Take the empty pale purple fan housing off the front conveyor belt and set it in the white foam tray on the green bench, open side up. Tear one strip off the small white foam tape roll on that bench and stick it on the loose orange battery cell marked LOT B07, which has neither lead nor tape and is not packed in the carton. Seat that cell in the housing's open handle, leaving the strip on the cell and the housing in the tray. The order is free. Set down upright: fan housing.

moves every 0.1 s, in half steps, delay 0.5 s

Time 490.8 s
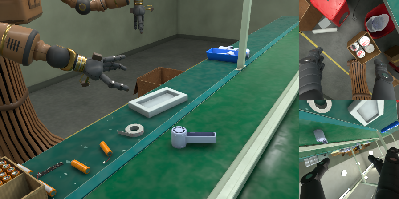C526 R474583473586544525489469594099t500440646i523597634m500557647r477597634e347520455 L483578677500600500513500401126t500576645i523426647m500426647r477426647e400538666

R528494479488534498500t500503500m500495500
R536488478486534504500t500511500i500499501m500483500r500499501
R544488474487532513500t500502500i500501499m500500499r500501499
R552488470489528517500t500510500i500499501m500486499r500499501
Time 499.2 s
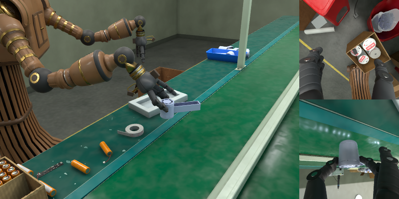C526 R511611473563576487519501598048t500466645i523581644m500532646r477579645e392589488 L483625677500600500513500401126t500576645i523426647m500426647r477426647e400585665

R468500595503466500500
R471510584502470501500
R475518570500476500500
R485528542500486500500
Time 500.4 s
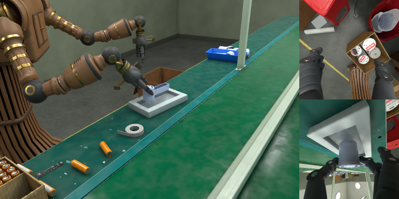C526 R494618522559577524463500593048t500466645i523578645m500532646r477578645e380603495 L483625677500600500513500401126t500576645i523426647m500426647r477426647e400585665

R499518502
R497524503
R492520507
R492516507
R495514506
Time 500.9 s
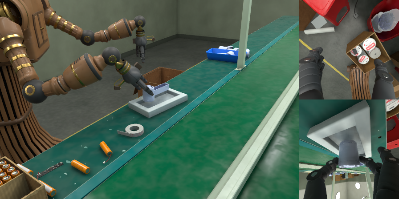C526 R494618522559577524463500593048t500466645i523578645m500532646r477578645e380603495 L483625677500600500513500401126t500576645i523426647m500426647r477426647e400585665

R497512503t500505499m500493499
Rt500501500m500499500
Rt500498500m500501500
Rt500497500m500503500
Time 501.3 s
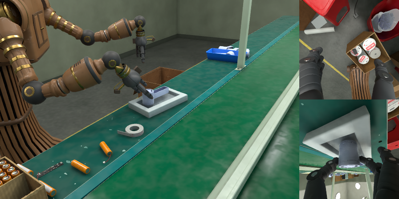C526 R494623522559577524463500593048t500466645i523578645m500532646r477578645e379605496 L483625677500600500513500401126t500576645i523426647m500426647r477426647e400585665

Rt500496500m500504500
Rt500492500i500507497m500508500r500507496
Ri500516491r500514492
Ri500516490r500516490
Rt500497500i500515490r500513491
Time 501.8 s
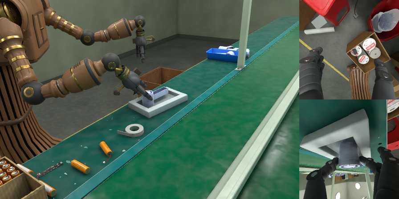C526 R493625523559577524463500593050t500466645i523578645m500533647r477578645e377606497 L483625677500600500513500401126t500576645i523426647m500426647r477426647e400585665

Ri500510493r500511492
Ri500507495
Ri500504497r500505496
Rr500503498
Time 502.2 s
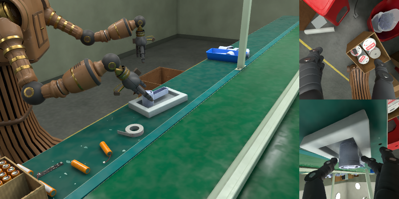C526 R493625523559577524463500593061t500461645i523582643m500538647r477582643e377606497 L483625677500600500513500401126t500576645i523426647m500426647r477426647e400585665

hold
Ri500501499
R500496500 L499496502
R500484500e498486499 L499484502e500486500
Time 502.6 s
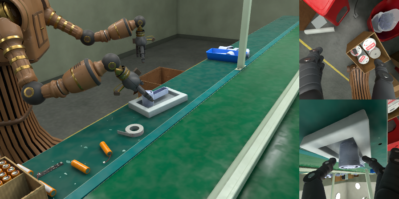C526 R493625523559577524463500593067t500457645i523600632m500541647r477598632e377606497 L483625677500600500513500401126t500576645i523426647m500426647r477426647e400585665

R497468500e498470499 L500468500e500468500
R497456500i500502498e498460499 L500454500e500458500
R498448499e503456497 L498446499e503456500
R500450500e501458498 L500452500e500458500
R500458500e500460500 L500460500e500460500
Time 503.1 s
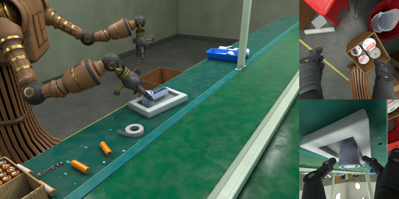C526 R493624523559577524463500593067t500457645i523601630m500541647r477603629e378606497 L483624677500600500513500401126t500576645i523426647m500426647r477426647e400585666

R500462500e497462500 L499464502e500462500
R500462500e497462500 L499462502e500462500
R499460502e498462499 L498460499e500462500
R499462502e498462499 L498460499e500462500
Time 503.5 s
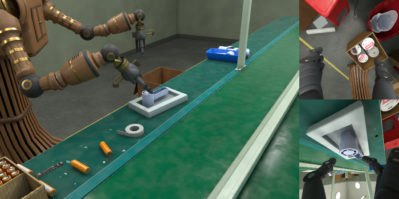C526 R493614523559577524463500593067t500457645i523601631m500541647r477603629e378597497 L483614677500600500513500401126t500576645i523426647m500426647r477426647e400577666

R500470500e496464502 L500470500e498464499
R500486500e496476502 L500486500e497476500
R500496500
hold
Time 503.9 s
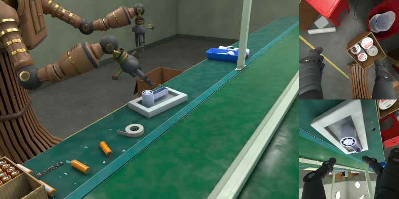C526 R493605523559577524463500593067t500457645i523601631m500541647r477603629e378588497 L483605677500600500513500401126t500576645i523426647m500426647r477426647e400568666

hold
hold
R492500488500504500500i500502498m500499500
R484504472500512503500t500503500m500497500
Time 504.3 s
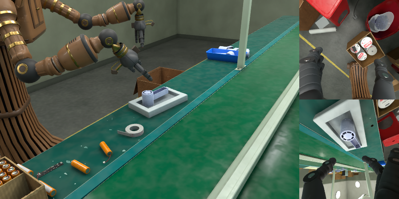C526 R493600523559577524463500593067t500457645i523601631m500541647r477603629e377581497 L483600677500600500513500401126t500576645i523426647m500426647r477426647e400561666

R478508457502518507500i500501499m500495500r500499501
R473510447502522510500t500503500i500502498m500497500r500500499
R472512442504526511500t500501500m500499500r500500499
R471512441504526511500t500504500i500501499m500494500r500499501
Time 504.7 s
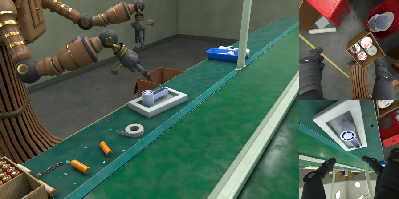C526 R493600523559577524463500593067t500457645i523601631m500541647r477603629e378581497 L483601677500600500513500401126t500576645i523426647m500426647r477426647e400561666

R471510441501526511500t500503500i500503497m500497500r500501499
R469512439501526511500t500505500i500503497m500495500
R469512439504526511500t500505500m500495500
R471512441504526511500t500505500m500495500
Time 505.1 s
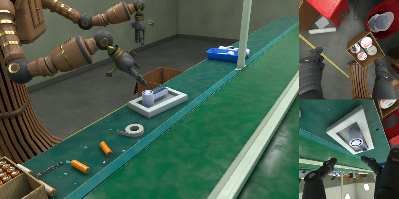C526 R488603513558580516477497597061t500459645i523600632m500538647r477601630e373579490 L483600677500600500513500401126t500576645i523426647m500426647r477426647e400561666

R471512441501526511500t500505500m500495500
R469512439501526511500t500505500m500495500
R469512439503526513500t500505500m500495500
R471512441504526511500t500505500m500495500
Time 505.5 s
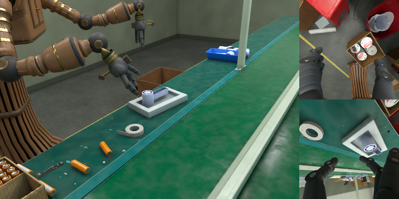C526 R481606499553585507498494600054t500462645i523600632m500534647r477602629e368573481 L483600677500600500513500401126t500576645i523426647m500426647r477426647e400561666

R471514441502526510500t500505500m500495500
R472514442502524510500t500505500m500495500
R475524449502522510500t500505500m500496500
R479536460501518508500t500505500m500495500
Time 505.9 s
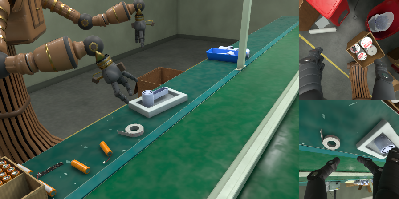C526 R474609485546589498519492598042t500468645i523599632m500528647r477602629e364566472 L483600677500600500513500401126t500576645i523426647m500426647r477426647e400561666

R487550472501512506500t500505500m500496500
R494560485500506503500t500505500m500496500
R497554495t500505500
R500538500t500503499i500503497m500496499r500500501
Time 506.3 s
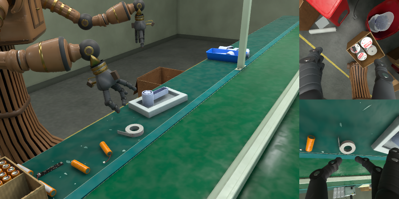C526 R468612472538592492538492592031t500473645i523599632m500522647r477602629e361559466 L483600677500600500513500401126t500576645i523426647m500426647r477426647e400561666

R499518502t500505498i500501499m500491497r500498502
Rt500502499i500503497m500498499r500500501
Rt500504499i500502498m500495498r500498502
Rt500500501i500504496m500505502r500501499
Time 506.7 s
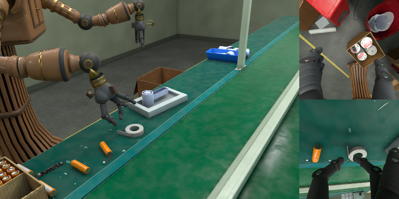C526 R465624467534594490546493589021t500479645i523599632m500517647r477602629e360562468 L483600677500600500513500401126t500576645i523426647m500426647r477426647e400561666

R500502500t500500501m500504502
R500510500t500501500i500504496m500499500r500500499
R500516500t500499500i500505496m500501500r500501499
R500520500t500502499i500504497m500495498r500499501
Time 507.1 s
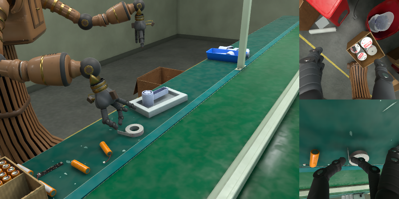C526 R465628467534593490545493589012t500482644i523598633m500511645r477602630e360566471 L483600677500600500513500401126t500576645i523426647m500426647r477426647e400561666

R500522500t500501501i500504496m500501501r500501500
R498522499t500503500i500502498m500495499r500499501
R499518502t500508497i500498502m500489495r500494505
R499510502t500500501i500501499m500502501r500500499
R500502500t500498501i500501499r500502498
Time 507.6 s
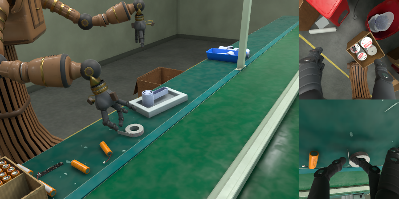C526 R465630467534593490545493589012t500483644i523598633m500513646r477602629e360567472 L483600677500600500513500401126t500576645i523426647m500426647r477426647e400561666

hold
Rt500503501m500498501
hold
Rt500505500m500495500
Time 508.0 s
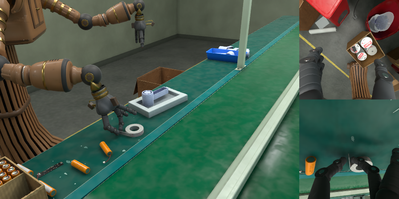C526 R465635467534594490545493589005t500486644i523601630m500508644r477601631e360570474 L483600677500600500513500401126t500576645i523426647m500426647r477426647e400561666

Rt500506500m500495500
R500500500502500501500t500506500m500495500
R500500497503502505500t500504499m500494498r500500501
R500500497507502508500t500515492i500500499m500477487r500497503
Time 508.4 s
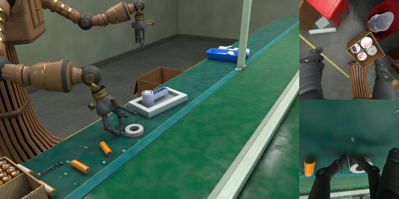C526 R465635467534593490545493589010t500485645i523600632m500513647r477602629e360570474 L483600677500600500513500401126t500576645i523426647m500426647r477426647e400561666

R501500498508502512500t500525483i500497502m500462471r500494505
R501498498510500513500t500524485i500495504m500464474r500494505
R501498498512500514500t500517490i500494505m500472482r500494505
R500498497512502514500t500512494i500495503m500479489r500494505
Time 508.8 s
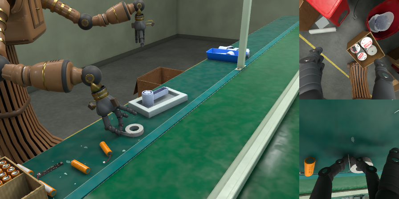C526 R465635467534594490545493589000t500490645i523600632m500508647r477603629e361570474 L483600677500600500513500401126t500576645i523426647m500426647r477426647e400561666

R501498498510502513500i500497502m500479488r500493505
R503498497510502513500i500498501r500493505
R501498498511506512500i500496502r500493504
R501500498508512509500r500494504
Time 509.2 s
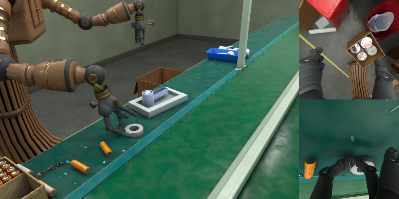C526 R465635466526596496547491588000t500494644i523594636m500506646r477598633e365570476 L483600677500600500513500401126t500576645i523426647m500426647r477426647e400561666

R498500499502518507500i500496502r500495503
R498498499499522504500i500495502r500496502
R498498499499524502500
R500498500499524502500i500495502r500498501
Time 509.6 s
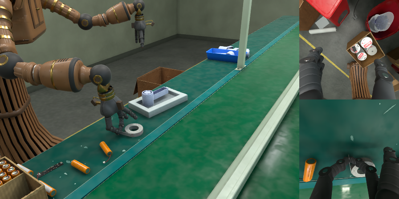C526 R466635466516599504549489586000t500493644i523589640m500506646r477591639e372569478 L483600677500600500513500401126t500576645i523426647m500426647r477426647e400561666

R498498499499522502500i500496502r500497501
R497498500499522502500
R498498499499518502500r500497501
R500498500499512502500r500497501
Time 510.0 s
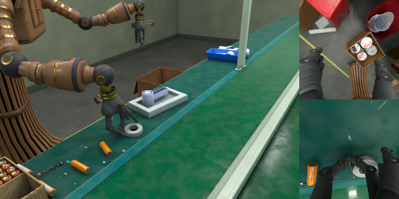C526 R466635466511599505560489579000t500493644i523583643m500506646r477584643e375569480 L483600677500600500513500401126t500576645i523426647m500426647r477426647e400561666

hold
R500500500500502500500
hold
hold
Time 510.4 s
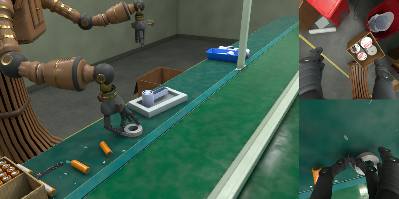C526 R465635466511599503572490569000t500493644i523579645m500506646r477581644e375569480 L483600677500600500513500401126t500576645i523426647m500426647r477426647e400561666

R500500500496500505500
R502500501494500508500
R500500503492500509500t500514492m500476486
R500500503490502512500t500517490m500472482
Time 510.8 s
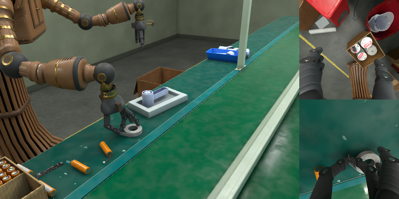C526 R465634465511599501578491563000t500493644i523577645m500506646r477578645e375570480 L483600677500600500513500401126t500576645i523426647m500426647r477426647e400561666

R499500502492502514500t500520488m500468479
R497502503492504514500t500523486m500464475
R497500503492504514500t500525483m500461470
R499500504490504515500t500528481m500458466
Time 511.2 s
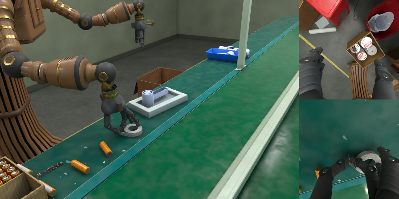C526 R466634465508600499578494563000t500493644i523577645m500506646r477578645e377570481 L483600677500600500513500401126t500576645i523426647m500426647r477426647e400561666

R497500503492506514500
R497502503493506512500
R497504500494502511500
R497506500
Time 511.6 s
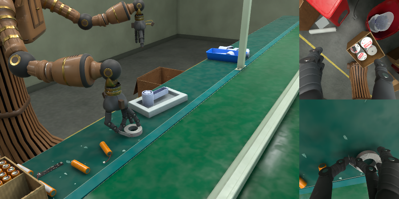C526 R465633466502600494579502562000t500493644i523577645m500506646r477580644e381571485 L483600677500600500513500401126t500576645i523426647m500426647r477426647e400561666

hold
hold
R495498496498500499500
R491486492498500490500
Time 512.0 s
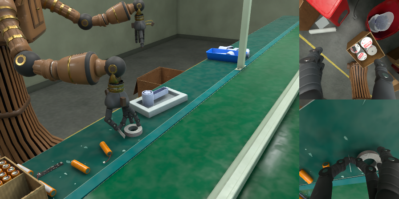C526 R465631466494599488581512558000t500494643i523577645m500505646r477581643e384571488 L483600677500600500513500401126t500576645i523426647m500426647r477426647e400561666

R483472483498496483500
R471464469499492479500t500523486i500499500m500463473r500498501
R458474443498486483500t500522487m500464475
R449492420499482492500t500524484m500461470
